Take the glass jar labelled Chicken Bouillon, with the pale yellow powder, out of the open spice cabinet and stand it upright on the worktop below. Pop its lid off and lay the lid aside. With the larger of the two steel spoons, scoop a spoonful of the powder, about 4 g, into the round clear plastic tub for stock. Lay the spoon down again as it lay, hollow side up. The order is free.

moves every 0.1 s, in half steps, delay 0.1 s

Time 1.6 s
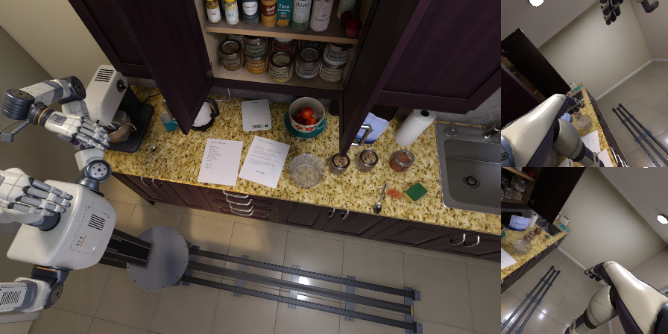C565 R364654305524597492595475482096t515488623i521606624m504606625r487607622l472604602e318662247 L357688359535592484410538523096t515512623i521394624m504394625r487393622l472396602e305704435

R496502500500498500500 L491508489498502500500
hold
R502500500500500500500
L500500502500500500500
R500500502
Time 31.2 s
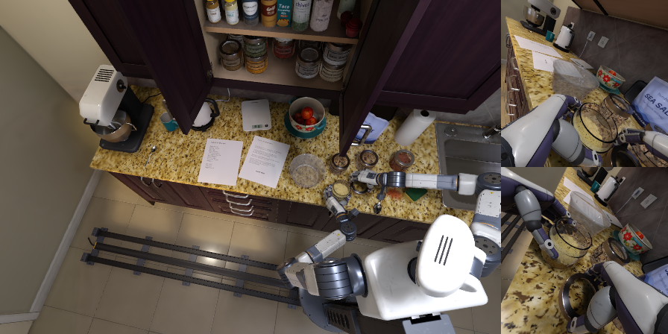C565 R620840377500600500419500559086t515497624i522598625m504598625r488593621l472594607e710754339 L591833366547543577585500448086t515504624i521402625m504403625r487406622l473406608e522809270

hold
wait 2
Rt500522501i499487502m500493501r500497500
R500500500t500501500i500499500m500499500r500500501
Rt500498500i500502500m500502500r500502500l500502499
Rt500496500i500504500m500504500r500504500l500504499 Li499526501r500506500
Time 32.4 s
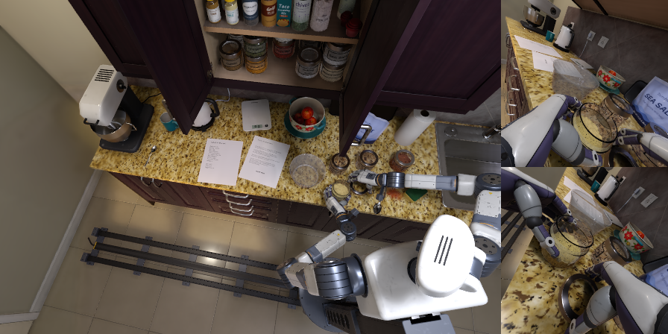C565 R620841377500600500419500559096t515488623i522607624m504607625r488605621l472605601e710755339 L591833366547543577585500448086t515504624i521402625m504403625r487407621l473406608e522809270

Rl500498501
Rl500499501
Rm500499500l500501500
Rl500501500
R500498500
R500490500
R500478500
R500464500
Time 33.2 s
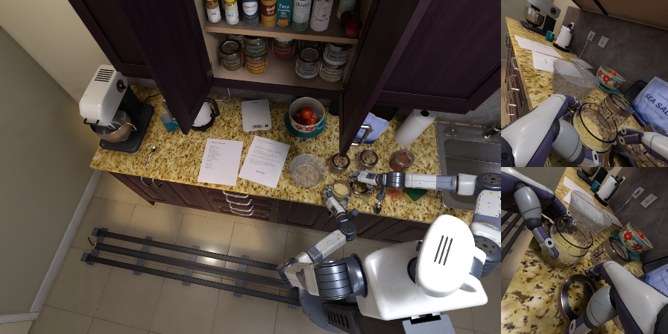C565 R620840377500600500419500559096t515488623i521606624m504606625r488606621l472604602e710755339 L591833366547543577585500448086t515504624i521402625m504403625r487407621l473406608e522809270

R500454500
R500456498
R500468498
R500484500
R500494500
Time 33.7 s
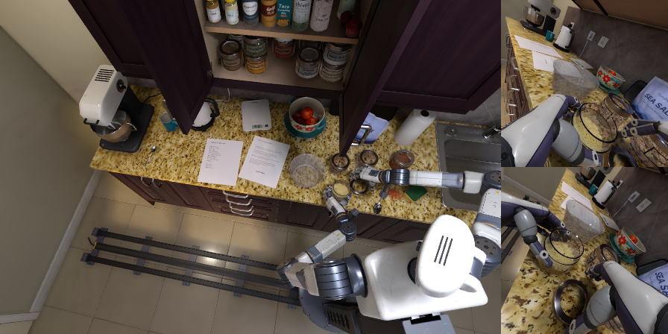C565 R620831377500600500419500559096t515488623i521606624m504606625r488606621l472604602e712750339 L591833366547543577585500448086t515504624i521402625m504403625r487407621l473406608e522809270

hold
Lt501459498r501506500
hold
Rm500499500
Ri498500500m500485500r500492502l500499501
Ri496500500m501453485r500467497l502479507
Ri495500500m501445465r501441474l505448499
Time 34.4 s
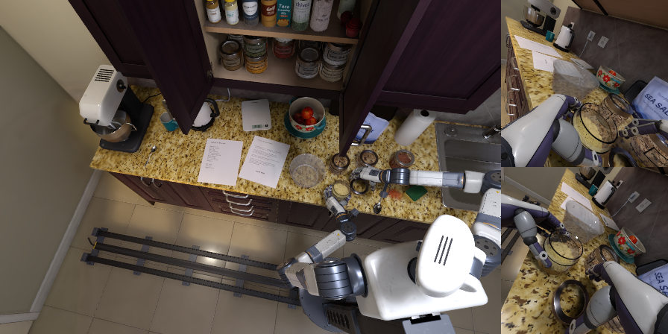C565 R620831377500600500419500559096t515488623i520606624m504596625r488601622l472603603e712750339 L591833366547543577585500448086t514504624i521403625m504403625r487407621l473406608e522809270

R500500500m502459453r502445449l507438471
Rm501483464r500470453l504459450
Rm501495483r501493475l501489462
Rl500501482
Rm500499499r501500498
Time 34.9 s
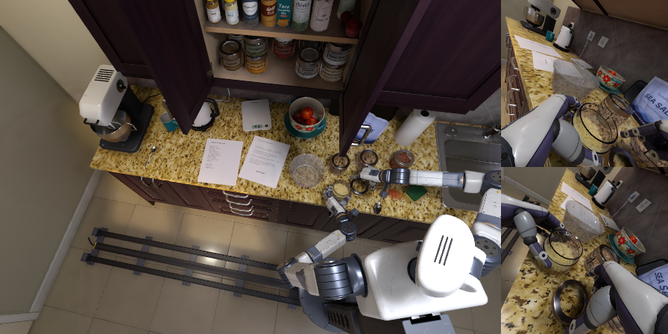C565 R620831377500600500419500559072t515488623i516604624m506544575r490540571l478539564e712750339 L591833366547543577585500448086t514504624i521403625m504403625r487407621l473406608e522809270

R506500498t500512501i500488501m500500499r500500495l500500497
R518502495500498500500
R539506490500494500500t500513501i500488499
R559508487500492500500t500509497i499489489
R571510484500492500500t500511490i500487483 Lt503459498r501507501
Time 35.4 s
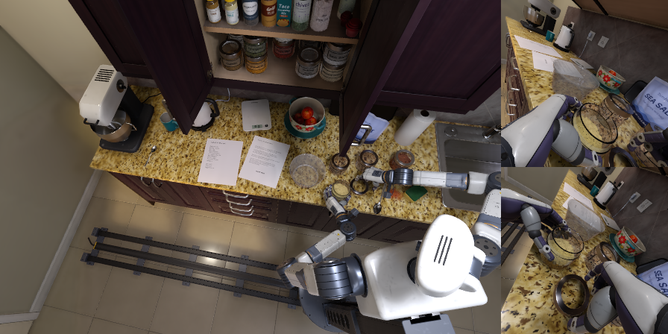C565 R625831376500600500418500557051t515501624i516590625m506544574r490540566l478539560e715749337 L591833366547543577585500448086t514504624i521403625m504403625r487407621l473406608e522809270

R575512482500490500500t501513483i501489485
R575512482500490500500i501490492
R567510484500490500500t500511491i501490498e529468474 Lr500505500
R559508485500492500500t500510497i501489500e516446493
R549508489500494500500t501510499i501495500e501436510
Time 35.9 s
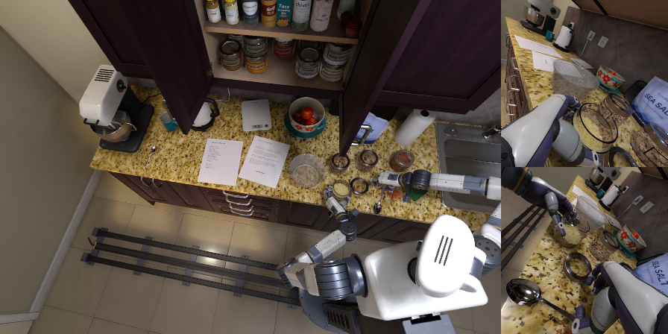C565 R643834371500600500413500550023t516519607i517570608m506544574r490540566l478539560e725742328 L591833366547543577585500448086t515504624i521403625m504403625r487407622l473406608e522809270

R536504492500496500500i500499500e493444516
R518504495498498500500t500502498i501495497m500500499r500501499l501500499e493468512
Rt500498500i500497500m500500501r500501500l501500500
Rt500501500m500500501
R500500500t501503501m500500501
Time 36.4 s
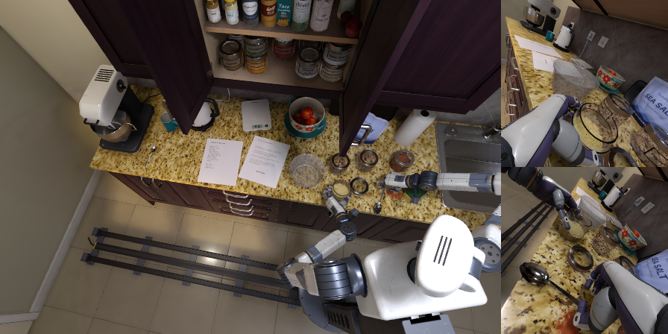C565 R649835370500600500412500548013t517525606i518564607m506543574r490540566l479539559e724732330 L591833366547543577585500448086t515504624i521403625m504403625r487407622l473406608e522810270

Ri500499500
R500506500t500506498i501493497m500500498r500500498l500500499
R500518498500502500500t500501500i500500499m500501500r500499500l500500499
R500530496i500502500m500500501l500500501
R502534496500504500500m500500501r500500501l500500501
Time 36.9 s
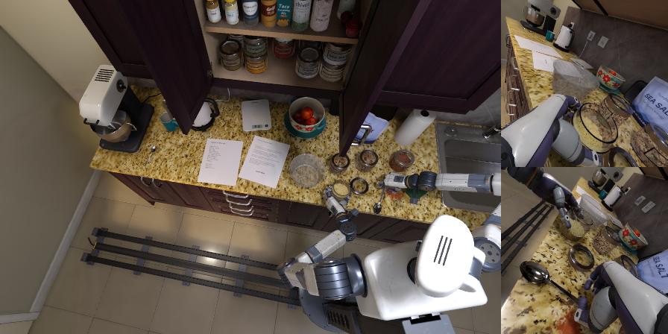C565 R649837370500600500413500548007t517531606i518562607m506544574r490540566l479539559e724733331 L591833366547543577585500448086t515504624i521403625m504403625r487407622l473406608e522810270

R500524498
hold
hold
hold
R500502500
R500510500
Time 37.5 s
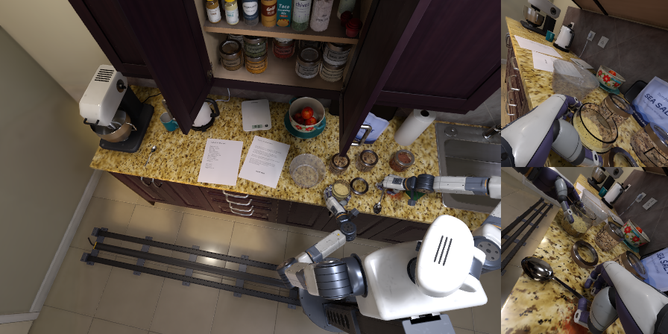C565 R650841370500600500413500550010t517529607i518565607m506543574r490540566l479539560e724738330 L591833366547543577585500448086t515504624i521403625m504403625r487407622l473406608e522810270

R498520500
R498524500
R500524500
R502518500
R500512500
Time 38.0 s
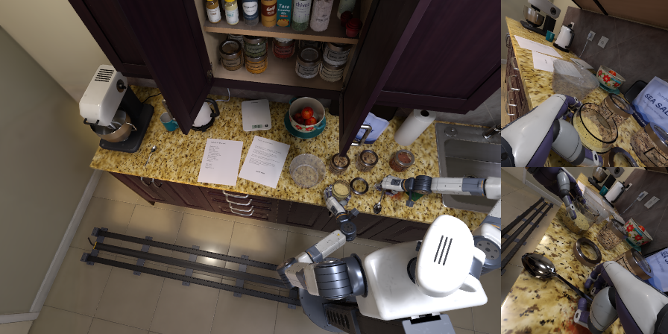C565 R649846370500600500413500550010t517529607i518565607m506543574r490540566l479539560e723741330 L591833366547543577585500448086t515504624i521403625m504403625r487407622l473406608e522810270

hold
hold
hold
Rt500505500i500496501
hold
Ri500495500
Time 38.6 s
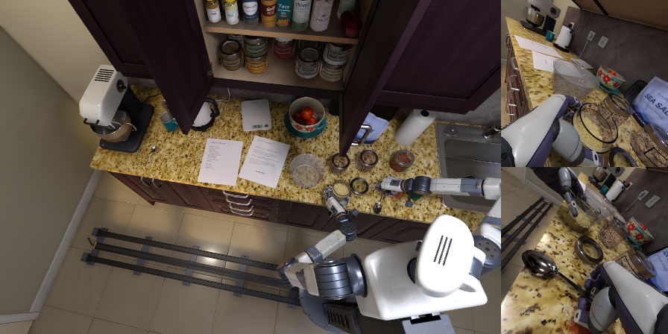C565 R649847370500600500413500550009t518530607i518564608m506543574r490540566l479539560e723742331 L591833366547543577585500448086t515504624i521403625m504403625r487407622l473406608e522810270

Rt500502500i501495500
Ri501495500
Rt500497500i501495500
Rt500498500i500499500 Lt501459498m500512501r501506500
Rt500503498i500497498m500500499r500500499l500500499
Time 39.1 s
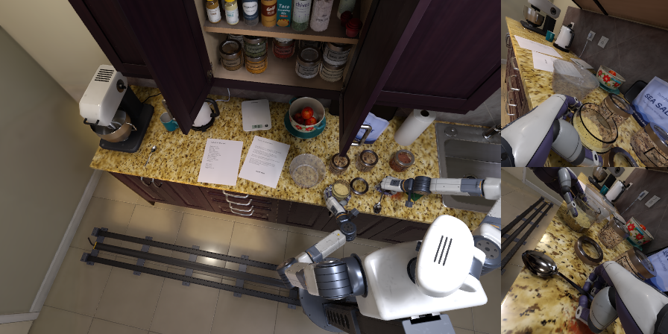C565 R649847370500600500413500550001t517534607i519557608m506543574r490540566l479539560e723742331 L591833366547543577585500448086t515504624i521403625m504403625r487407622l473406608e522810270

Rt501509496i501493496m500500497r500500497l501500497
Rt501511495i502491495
Rm500500497r500500497l501501497
R500500500t501509496i501491495m500500497r500500497l501500497
Rm500500497r500500497l501500498
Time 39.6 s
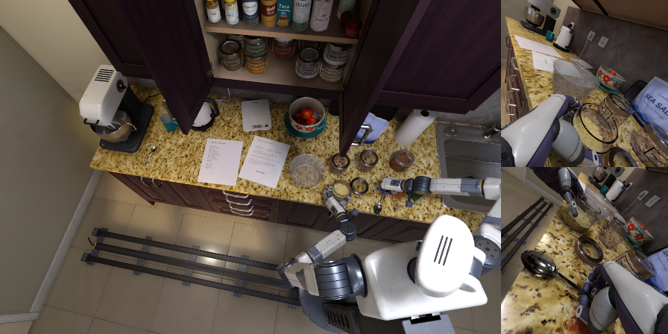C565 R649847370500600500413500550000t518536605i520555607m506543571r490540563l479539557e723742331 L591833366547543577585500448086t515504624i521403625m504403626r487407622l473406608e522810270

Rm500500497r500500497l500500498
Rm500500497r500500497l500500498
hold
Rm500500497r500501497l500501498
hold
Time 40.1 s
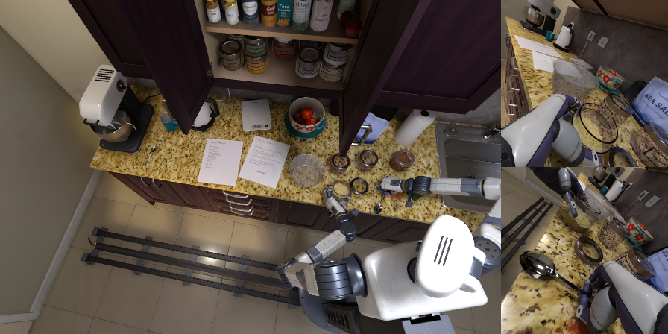C565 R649847370500600500413500550000t517536606i519554607m506543566r490540559l479540553e723742331 L591833366547543577585500448086t515504624i521403625m504403626r487407622l473406608e522810270

hold
R500496500m500501498r500501499l500501499
R500488500
R500476500t501507496i501494497m500501499r499502499
R500466500t500504498i500497500m500500501r499501500
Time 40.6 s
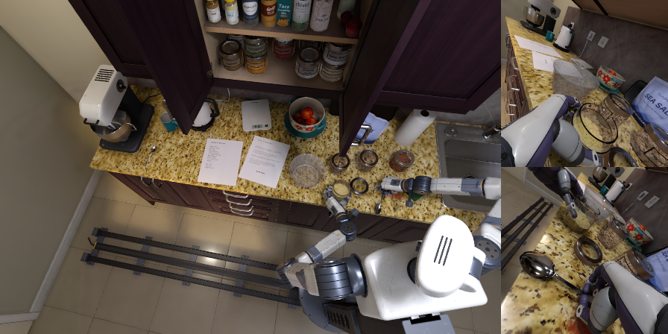C565 R649846370500600500413500549000t518536606i519553606m506544563r490541557l478541551e723741330 L591833366547543577585500448086t515504624i521403625m504403626r487407622l473406608e522810270

R500458500t500503498i500499500m500500503r500500502l501499502
R502460498
R500474500t501503498m500500504r500499503l501499503
Rr500500503
Rl500500502
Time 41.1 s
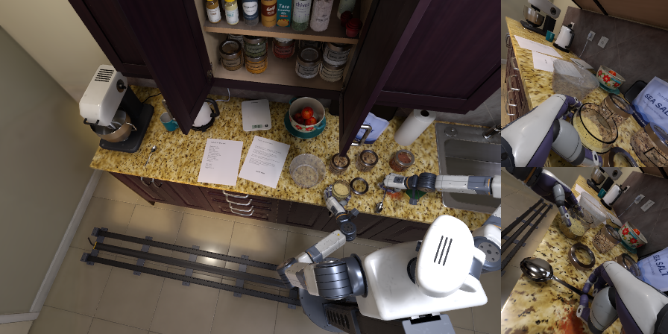C565 R650837370500600500413500550000t517536606i519554607m506544566r490541559l479540553e725735329 L591832366547543577585500448086t515504624i521403625m504403626r487407622l473406608e522810270

Rm500500501r500500501
hold
R500496500498502500500 L500492498
R500494502498506500500 L500476498
R502490506496512502500 L502468500500500508500
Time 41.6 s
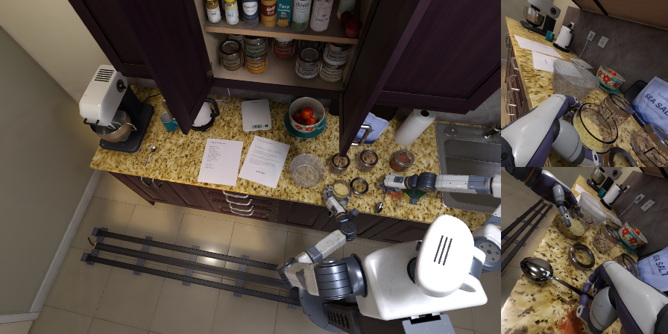C565 R650837370500600500413500550000t517536606i519554607m506544568r490541561l478540555e725735329 L591832366547543577585500448086t515504624i521403625m504403626r487407622l473406608e522810270

R506486508492520502500 L504470500497500520500
R507480510490524503500 L506474498494500530500e513500519
R507480512490526503500 L506476496494500534500e515500523
R509478515490528503500 L506478498494500536500e517500523
R509478515490530501500 L508480496494500536500e521502521
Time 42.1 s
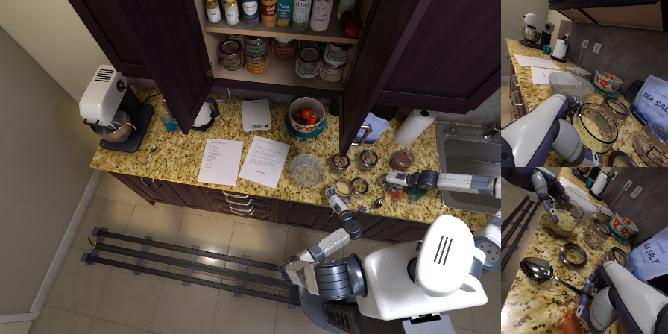C565 R651833372498600494423502564000t517536606i519554607m506544568r490541561l478540555e727735327 L591826366539553576584513448086t515504624i521403625m504403626r487407622l473406608e524810273

R507476512490530503500 L508480498494500536500e521502523
R505478512490530503500 L508480496494500536500e523500523
R503476512490528501500 L506480498492500536500e521500523
R497472512492530500500 L506478498492500538500e523498525
R491468510494530498500 L508482498494500538500
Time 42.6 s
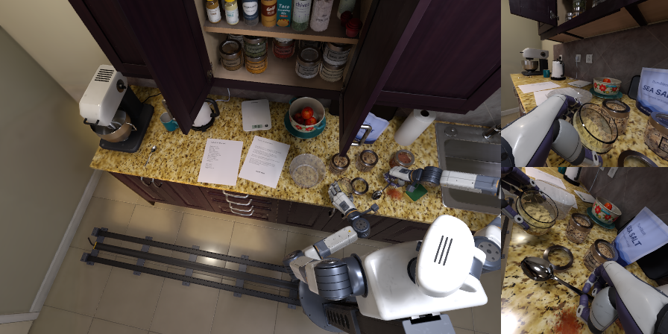C565 R652828375493599486442507581000t517536606i519554607m506544568r490541561l478540555e729735324 L592821365520566572576536446086t515504624i521403625m504403626r487407622l473406608e529810279

R484464505496530498500 L508482498494500536500
R478460503500530496500 L508482498494500536500
R472458500502530494500 L508480496492500536500
R470456500502528492500 L508482496494500536500
R468456500502528492500 L506482498494500536500e518494529
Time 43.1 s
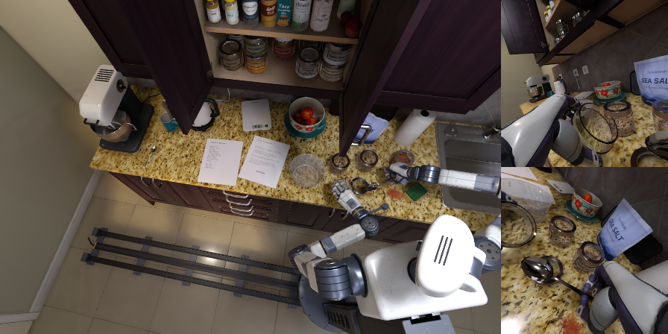C565 R648819377492599486465510593000t517536606i519554607m506544568r490541561l478540555e728735325 L593817365497573568562555444086t515504624i521403625m504403626r487407622l473406608e535809284

R472464500502524494500 L506486498494500532500e515494527
R480474499502516496500 L504488500495500524500e511494519
R488484499500510496500 L504492498497500514500e507496510
R496494498500504498500
L500498498500500502500
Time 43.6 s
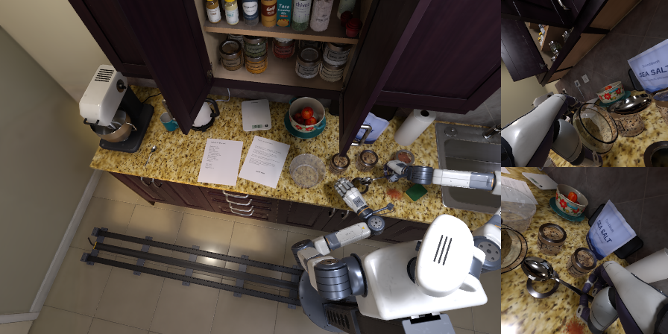C565 R642811377495599489483510598000t517536606i519554607m506544568r490541561l478540555e724734330 L594814364479573565547565441086t515504624i521403625m504403626r487407622l473406608e538808290

hold
R500500500
L500500500
hold
hold
